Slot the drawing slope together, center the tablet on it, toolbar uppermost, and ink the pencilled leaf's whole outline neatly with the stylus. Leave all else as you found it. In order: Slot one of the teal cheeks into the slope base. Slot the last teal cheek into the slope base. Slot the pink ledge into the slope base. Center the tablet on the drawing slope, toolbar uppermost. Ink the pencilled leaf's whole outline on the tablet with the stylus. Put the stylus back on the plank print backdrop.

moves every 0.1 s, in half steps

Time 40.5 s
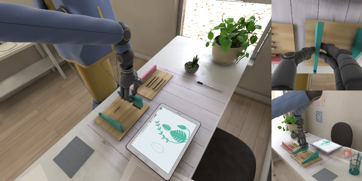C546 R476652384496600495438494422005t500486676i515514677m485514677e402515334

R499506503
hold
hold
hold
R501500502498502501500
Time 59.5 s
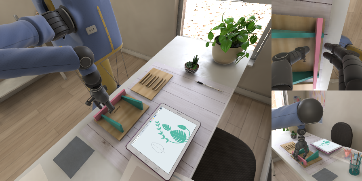C546 R437660374496600508423491563041t500467676i515531678m485531678e350538325

R501486502
R503464501
R508448498501510502500
R517444493504532507500
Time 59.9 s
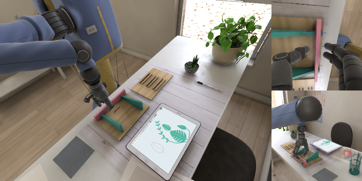C546 R438653374496599509426490567041t500467676i515531678m485531678e348535326

R522450490508552509500e494482506
R525462488509562508500e489492504
R524474489511562507500e482506501
R524480489513564506500e475514501
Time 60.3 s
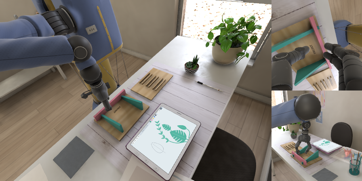C546 R444645371496598519463481591041t500467676i515531678m485531678e347533327

R523484487513562506500
R526488485514562504500
R530490485513564502500
R532492484513564499500e458530503
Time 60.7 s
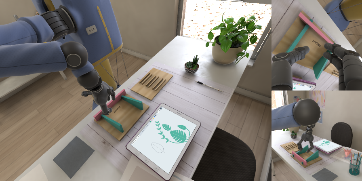C546 R449644368503596528503472596041t500467676i515531678m485531678e342538327

R534492483512562497500e454530504
R534494483511562496500e452536505
R536498482512564493500e449538508
R537500481511564491500
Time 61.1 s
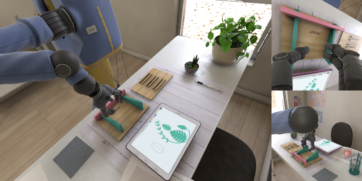C546 R458643363522592532549461578041t500467676i515531678m485531678e333543327

R537498481511564491500
R538498483510564490500
R538498483507564489500
R538498485506564487500e465526511
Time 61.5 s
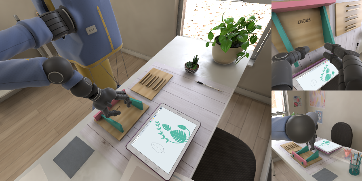C546 R467643359541588524576453545041t500467676i515531678m485531678e325551329

R536498486505564485500e469522511
R536498486503564485500e476520507
R534498487501562486500e489518502
R533500490500564484500e505514497
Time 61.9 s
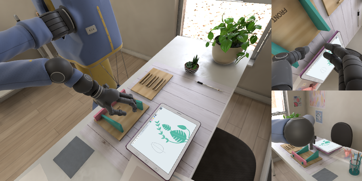C546 R475643355556583503583444506041t500467676i515531678m485531678e323553329

R532500491498564485500e523502492
R531498494495564484500
R529498495494562485500
R526500497493558488500
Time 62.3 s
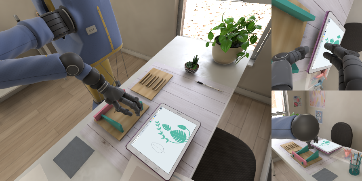C546 R481643352559577475571436470041t500467676i515531678m485531678e333552326

R528500496492552491500e618464476
R541502488493540492500e625464481
R555508480494528494500e615472487
R541520483496516498500e578496492
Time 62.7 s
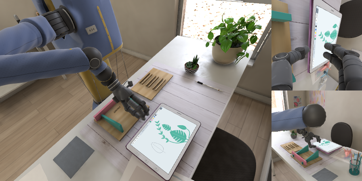C546 R490645347555572458557431455041t500467676i515531678m485531678e358545322

R519526494496508500500
R503518501
hold
hold
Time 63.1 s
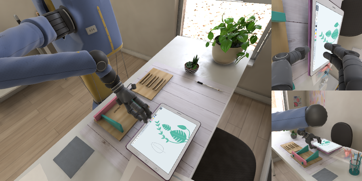C546 R491649347554572456556431455041t500467676i515531678m485531678e364546322

R500498504500500500500
R501500502
R503514501
R506530499
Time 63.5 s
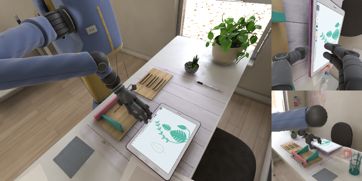C546 R492651347554572456556431455041t500467676i515531678m485531678e365547321

R511540496499500498500
R517536493498500497500
R521526488496500493500e495528496
R523514484493500492500e490524499
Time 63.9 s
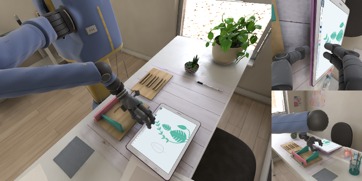C546 R496658344556570455554428456041t500467676i515531678m485531678e366553320

R522504485493498492500
R516498488493498492500
R509486495492500491500
R502474503492500491500
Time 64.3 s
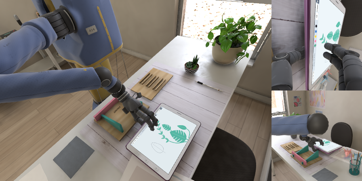C546 R498658341559564451550423460043t500465677i515531678m485531678e365557320

R500466507493500492500
R499464505493500492500
R498470504495500491500t500504500
R498474504496500493500
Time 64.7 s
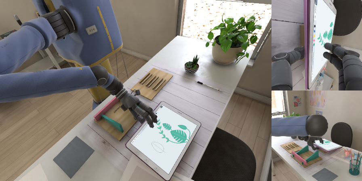C546 R498652341563558449545419463044t500464677i515531678m485531678e360558320

R499482505t500505499
R500490504
Rt500505499
Rt500505499
Rt500503499i500496500m500496500
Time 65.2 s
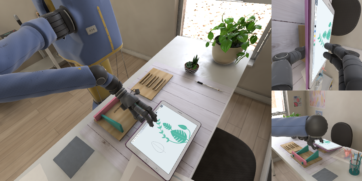C546 R498651342564557449545418464042t500466677i515531678m485531678e359558320

Rt500501499i500495500m500495500
Ri500495500m500495500
Rt500501500i500495500m500495500
Rt500501500i500495500m500495500
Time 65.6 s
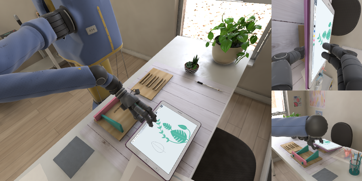C546 R498651341564557448544418464039t500464677i515525678m485525678e359558320

R499494503500500500500i500495500m500495500
Ri500495500m500495500
Ri500495500m500495500
Ri500495500m500495500
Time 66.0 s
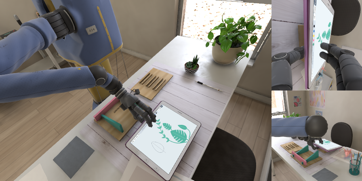C546 R498651341564557448544418464034t500463677i515519678m485519678e359558320

Rt500502499i500495500m500495500
Ri500495500m500495500
Ri500495500m500495500
Rt500502499i500495500m500495500
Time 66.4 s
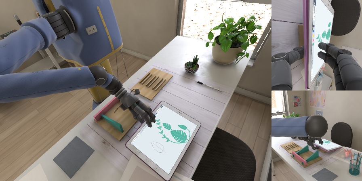C546 R498651341564557448544418464029t500461677i515513678m485513678e359558320

Rt500502499i500495500m500495500
Rt500502500i500495500m500495500
Rt500505499i500498499m500498499
Rt500514497i500494497m500493497
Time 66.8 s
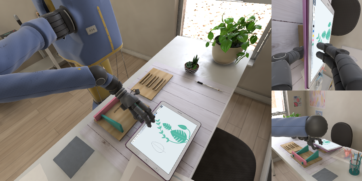C546 R498651341564557448544418464024t500461677i515508678m485508678e359558320

Rt500524493i500487493m500487493
Rt500528490i500483491m500483491
hold
Rt500524491i500483492m500482491
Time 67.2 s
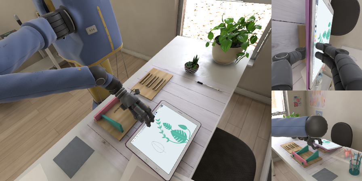C546 R498650341564557448544418464012t500470675i515505675m485505676e359558320

Rt500524492
R500498504501500502500
hold
hold
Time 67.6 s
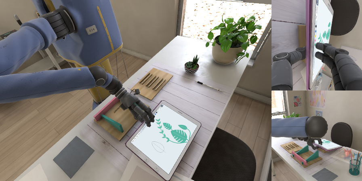C546 R498650342564556448543417465012t500470675i515505676m485505676e359559320

R504482500503500505500e506476503
R507464496507500508500e515454503
R514448492509500511500
R518440487509500511500
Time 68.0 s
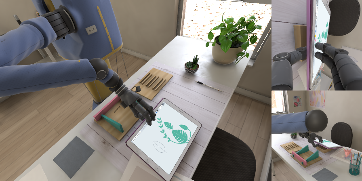C546 R500645341563560450546420462010t500471675i515504676m485504676e361552321

R522432483506500510500
R524430482506500510500e517444509
R532432479510500513500e527444510
R538434474514502517500e534446511
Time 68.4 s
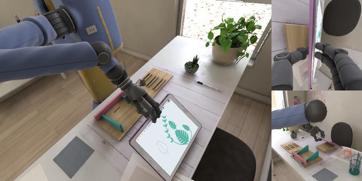C546 R506631335557569455553427457008t500472675i515503676m485503676e366540323

R542438469517502522500e544446512
R545442465520500527500e552444514
R546448464523500528500e565450516
R548452463523500528500
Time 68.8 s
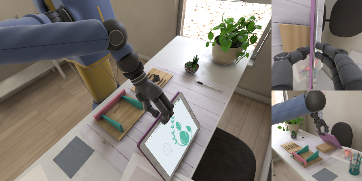C546 R515621327542585467566447447008t500473675i515503676m485503676e377529326

R547458466523500528500t500520492i500483491
R547460466523500528500
R546462467521500529500e606462529
R546458467521500529500e615442544
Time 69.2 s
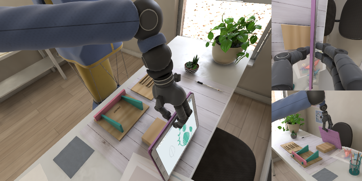C546 R525615320522596483575472440008t500473675i515503676m485503676e396521330

R540442473520502527500t500522492i500481490m500481491e614436554
R529426479518502524500e611428565
R518422487514500520500e593424569
R510426494511500515500e575438563
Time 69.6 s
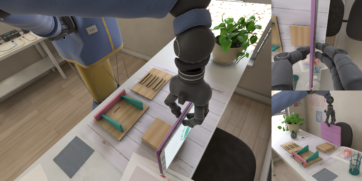C546 R531602315506600496577493437008t500472675i515503676m485503677e417506343

R505444497506500510500e556462546
R503464498503500505500e540480530
R502480499502500503500e526492517
Re518500508
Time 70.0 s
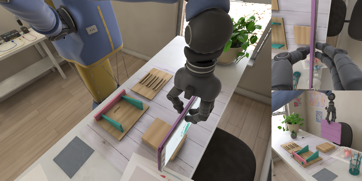C546 R531597315502600499578498437008t500472675i515503677m485503677e424499350

hold
hold
hold
hold
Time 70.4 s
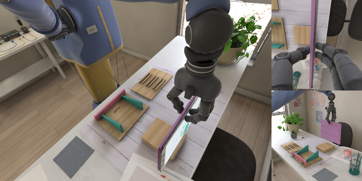C546 R531597315502600499578498437008t500472675i515503677m485503677e425499350

R492476509
R480464518500496500500i500480489m500481489
R465462532500482500500
R451472540501466502500e456476500
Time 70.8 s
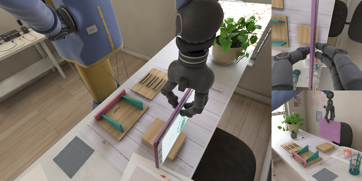C546 R526592319503600499583497444008t500472675i515503676m485503677e419496350

R448482542501452502500e454476501
R451488540501444502500e456478500
R454492540501440502500e459480501
R456492539501440502500e459482501
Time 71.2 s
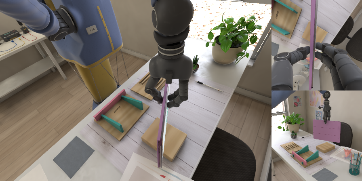C546 R516592327503600499598497482008t500472675i515503677m485503677e407490350

R454490540501440502500e457482502
R451490540501442502500e458482503
R451490540503442501500e459482505
R453490539503440501500e459482505
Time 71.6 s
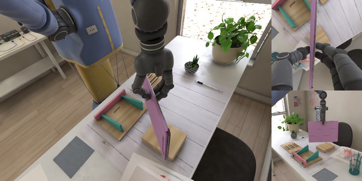C546 R505592335503600501597497526008t500472675i515503677m485503677e396485350

R454490540501440502500e464482505
R454492540501440502500e465484507
R454492540501440502500e460500495
R453490539501440502500e460512486
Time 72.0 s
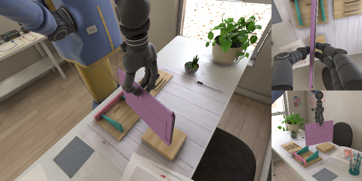C546 R496592343502600502576497565008t500472675i515503677m485503677e387483351

R453490539501440502500e460506491
R453492539501440502500e462494501
R454490540500442500500e463488508
R452490541500442500500e464486509
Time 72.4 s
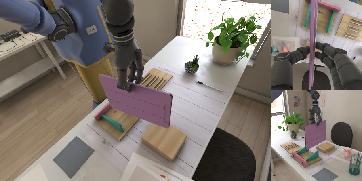C546 R485592350501600502541497591008t500472675i515503677m485503677e378482350

R452490541501440502500e464488509
R454492540501440502500e466490508
R456492539501440502500e465506495
R454490540500440500500e463520484
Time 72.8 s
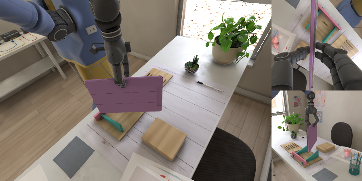C546 R476592358500600503497497600008t500472675i515503677m485503677e369481351

R453492539500440500500e462514490
R453492539501442502500e465500504
R454490540499440503500t500522492m500480488e467492510
R453490543501440502500e464494509
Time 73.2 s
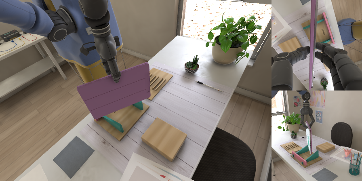C546 R465592366498600502455497589008t500472675i515503677m485502677e361482351

R452490541500444500500e461496509
R451494540500448500500e460500507
R451500540500456500500e461504504
R454508540501466502500
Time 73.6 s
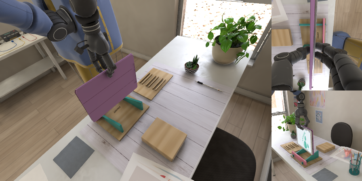C546 R456592373497600501428497570007t500472675i515502677m485502677e353481353

R463522533501480502500e476532479
R478532522e488550463
R488532511
R496522505500500500500
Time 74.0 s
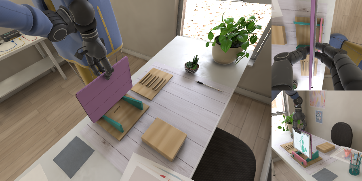C546 R450601377496600502422496563008t500472676i515502677m485502676e351488348

R499506505
hold
hold
hold
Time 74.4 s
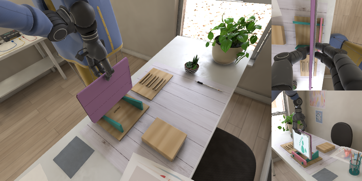C546 R450602378497600502422496563008t500472676i515502677m485502676e351489347

R501494502499500498500
hold
R506496499501500502500
R516500488504500507500
